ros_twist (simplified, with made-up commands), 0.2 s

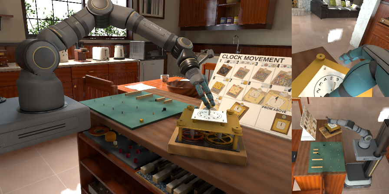R 428 -380 146, 24 -49 -84, -86 -50 5, 81, tips 13 -11 103, 20 88 105, 5 90 106. Base. Camera -142 -713 323, 65 71 -26, 74 -67 1

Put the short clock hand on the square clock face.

twist: {linear: {x: -0.002, y: -0.003, z: 0.043}, angular: {x: 0.00, y: 0.00, z: 0.00}}
gripper: {position: 0.070}
thumb: {thumb_x: -0.001, thumb_y: 0.052, thumb_z: 0.009}
index: {index_x: 0.000, index_y: -0.063, index_z: 0.007}
middle: {middle_x: 0.000, middle_y: -0.055, middle_z: 0.000}
cmd_vel: {linear: {x: 0.000, y: 0.000}, angular: {z: 0.00}}
